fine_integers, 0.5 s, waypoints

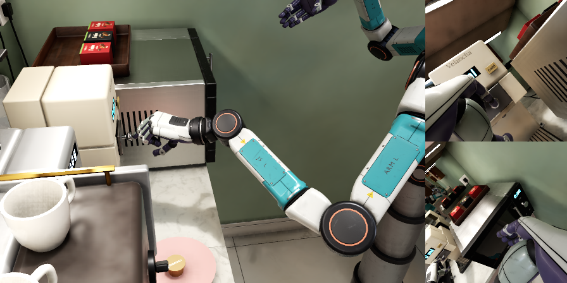R 448 -49 429, -2 94 -35, 93 -11 -36, 93, tips 15 -10 122, 21 103 119, 4 105 123, -13 105 119, -28 101 98. L 565 487 217, 59 28 -75, -68 -32 -66, 28, tips 15 -14 122, 15 -78 122, 6 -36 87, -9 -31 78, -18 -32 70. Camera -18 1026 749, 48 -67 -56, -81 -59 1
44824,-4857,42938,-16557,-11279,-7620,9310,1482,-973,12204,2128,10338,11906,393,10507,12291,-1256,10536,11947,-2837,10149,9843,56544,48745,21668,-21001,13324,-4966,2841,1506,-1392,12231,1535,-7838,12249,625,-3629,8693,-865,-3120,7824,-1762,-3178,6954

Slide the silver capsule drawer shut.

44879,-4791,42918,-16565,-11276,-7614,9310,1481,-970,12204,2128,10337,11907,393,10506,12291,-1256,10535,11947,-2838,10148,9843,54883,47179,21952,-21030,13299,-4962,4089,1506,-693,12233,1422,-9431,12085,622,-3633,8703,-842,-3081,7670,-1745,-3204,7035
